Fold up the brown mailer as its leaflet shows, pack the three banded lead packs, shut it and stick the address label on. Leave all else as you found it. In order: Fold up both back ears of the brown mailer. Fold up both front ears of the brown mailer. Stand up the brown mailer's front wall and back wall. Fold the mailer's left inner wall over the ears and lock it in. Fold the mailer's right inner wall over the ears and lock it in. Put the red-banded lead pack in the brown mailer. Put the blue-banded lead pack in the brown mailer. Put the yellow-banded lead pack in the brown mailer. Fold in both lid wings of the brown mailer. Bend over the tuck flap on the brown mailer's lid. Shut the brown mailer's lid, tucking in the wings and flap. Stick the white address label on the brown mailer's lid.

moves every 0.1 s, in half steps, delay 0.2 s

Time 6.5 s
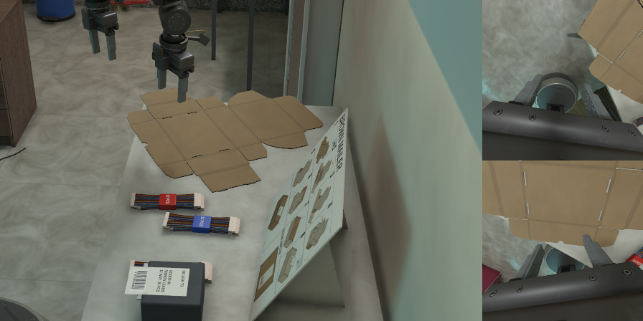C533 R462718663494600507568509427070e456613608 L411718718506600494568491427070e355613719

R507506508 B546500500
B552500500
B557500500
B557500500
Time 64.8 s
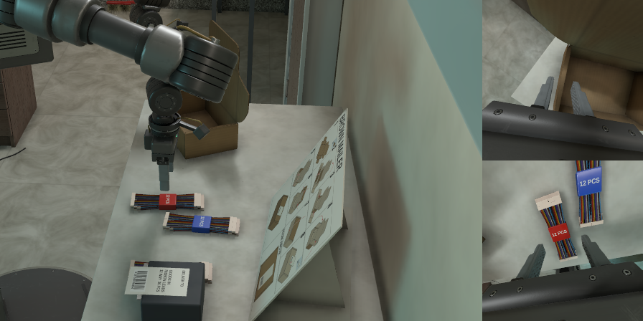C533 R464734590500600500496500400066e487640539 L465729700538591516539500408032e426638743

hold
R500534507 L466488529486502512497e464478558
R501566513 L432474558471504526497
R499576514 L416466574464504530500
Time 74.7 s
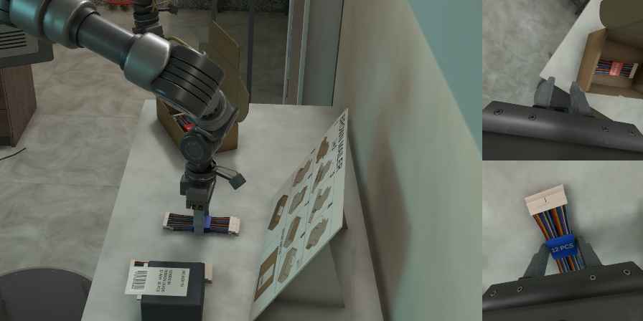C533 R485752571500600500485500401050e481640527 L448723714519598493537486408029e406631767

R497398511500502500500
R487378538500514500500
R474392568500528500500e527450535
R478424603498540501500e549468585
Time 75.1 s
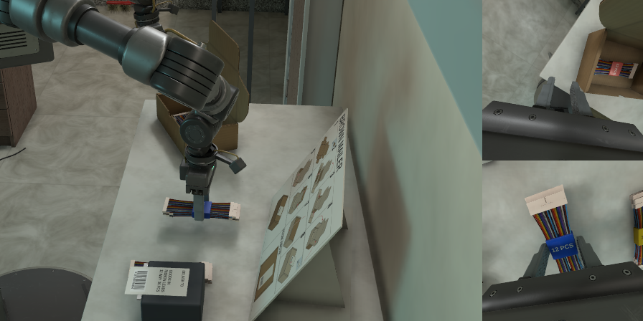C533 R484740573500600500484500401050e480635524 L449723714518598493537486408029e406631767

R489456624498546501500e558482624
R498482640499550503500
R501494642500550500500
R501498642500550500500
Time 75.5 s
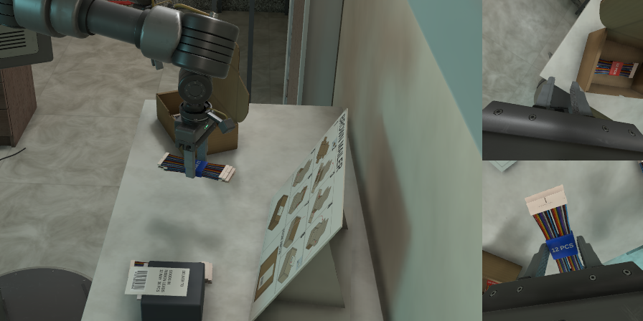C533 R481726593500600500458500409050e488628537 L448723714519598493537486408029e406631767

R500498641500550500500
R500500641502550499500e507508637
R498500640502548499500
R491500641502540499500
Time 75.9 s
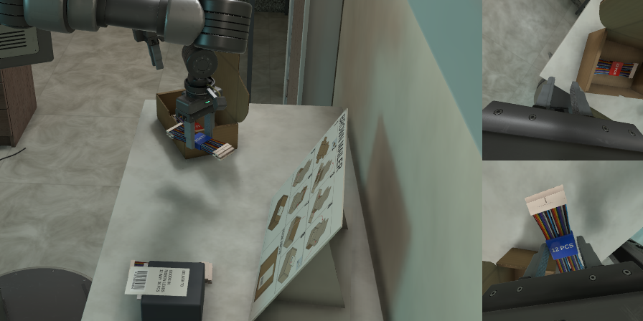C533 R482726621500600499430499429050e495630566 L448723714519598493537486408029e406631767

R485500638500530500500
R477500640500522500500
R475500637502520499500
R475500625502520499500e456506616
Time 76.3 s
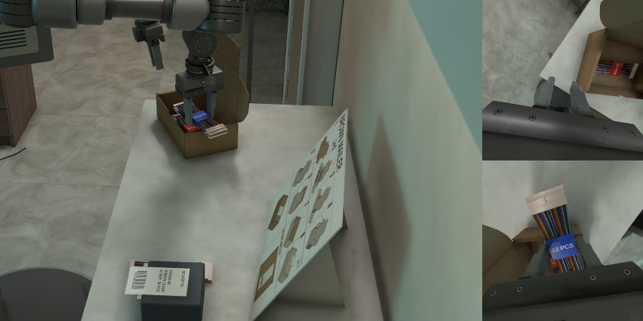C533 R480726649500600500414499449050e493632592 L449723714518598493537486408029e406631767

R479500607502518499500e456502599
R487500565
R494500526
hold
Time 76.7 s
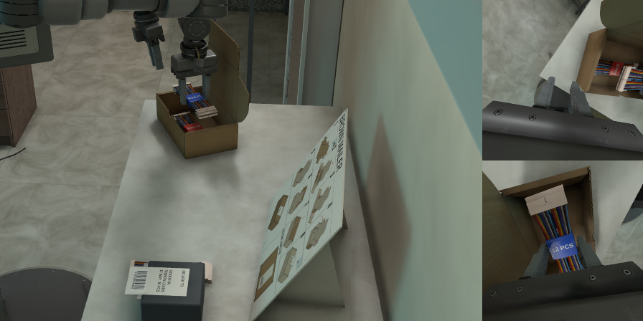C533 R475726673500600500408500460050e484634616 L448723714519598492537486408029e406631767

R501498497500500500500
hold
hold
R500542500
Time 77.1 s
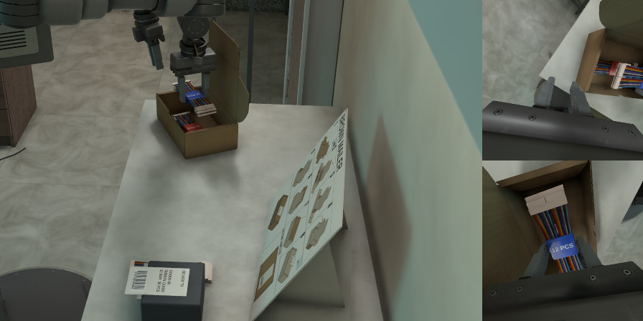C533 R475726674500600500408500461050e483634619 L449723714518598493537486408029e406631767

R502580499
R501592497
R502572499
R500554500
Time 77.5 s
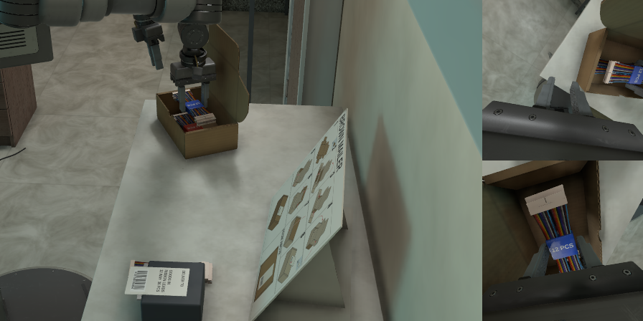C533 R475736674500600500408500461050e481639620 L448723714519598493537486408029e406631767

R497542499500500500516
R499526498
R499510498
hold
